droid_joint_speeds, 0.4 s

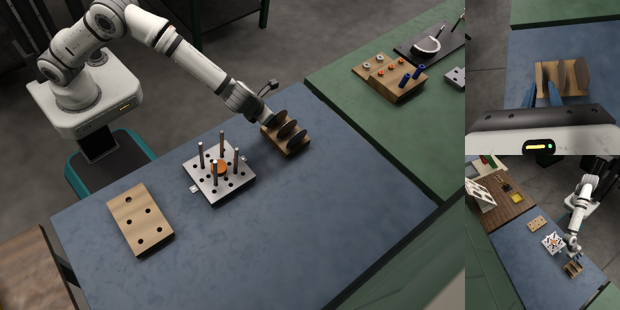R joints -27 42 80 46 47 93, 633 422 101, 5 61 -79, 100 -8 0, 24. Torso joints 455. Base. Camera 1067 -144 960, -39 37 -84, 65 76 2

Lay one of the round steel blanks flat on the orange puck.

[-0.03, 0.07, -0.04, 0.02, -0.04, 0.00, 0.89, 0.000, 0.000, 0.000, 0.000]
